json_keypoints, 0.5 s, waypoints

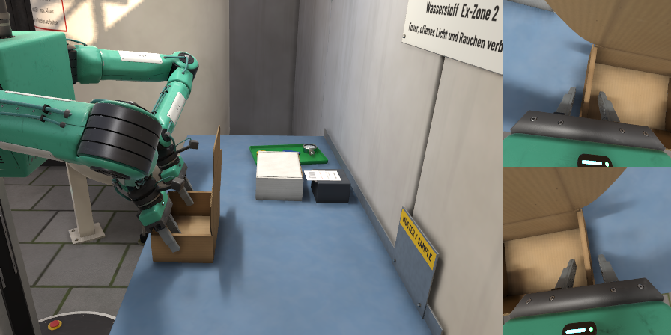R 453 -102 64, 44 0 -90, 0 -100 0, 44. L 460 129 65, 45 -2 -89, -2 -100 1, 44. Base. Camera 619 -969 647, 2 92 -40, 100 -2 2
{"right": {"points": [399.8, -102.3, 172.2, 452.7, -70.5, 64.4, 452.5, -134.4, 64.4]}, "left": {"points": [406.6, 131.5, 172.3, 459.7, 97.3, 65.3, 461.0, 161.5, 64.8]}, "base": [0.0, 0.0, 0.000]}

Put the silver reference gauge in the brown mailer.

{"right": {"points": [371.2, -147.3, 248.7, 424.1, -115.8, 140.9, 423.9, -179.8, 141.0]}, "left": {"points": [407.4, 178.4, 272.7, 441.6, 144.8, 158.1, 443.0, 209.0, 157.7]}, "base": [-0.2, 0.3, 0.000]}
